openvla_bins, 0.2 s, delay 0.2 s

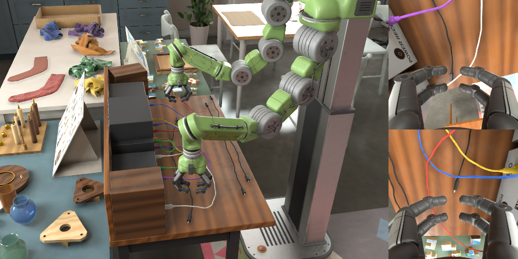R -76 -136 1976, -1 85 53, -98 9 -16, 20, tips 18 -18 130, 18 18 130, -18 18 131, -18 -18 131. L -6 207 1438, 1 85 53, 99 6 -11, 21, tips 18 19 130, 18 -18 131, -18 -18 130, -18 19 131. Base. Camera 1022, 1 -85 -53

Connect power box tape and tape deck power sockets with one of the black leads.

128 129 129 128 136 133 42 128 128 128 128 128 128 128 128 128 128 128 128 126 128 127 128 121 123 42 128 128 128 128 128 128 128 128 128 128 128 128 128 128 128
